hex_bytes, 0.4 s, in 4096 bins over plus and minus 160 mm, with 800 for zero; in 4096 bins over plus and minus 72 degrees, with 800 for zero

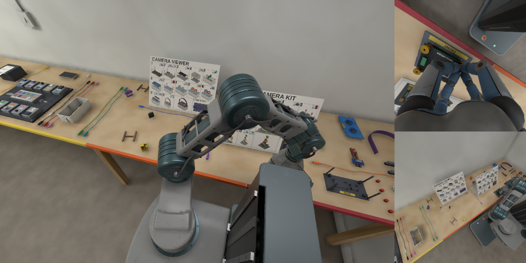R 339 674 316, 0 100 0, -88 0 48, 9, tips 0 -14 158, 14 0 157, 0 14 158, -14 0 157. Base. Head -74 50. Camera 749, 0 77 64, 100 0 0

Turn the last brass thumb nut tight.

8087FD85C7FB8017E1F1F800800800800800800800800800800800800800800800800800
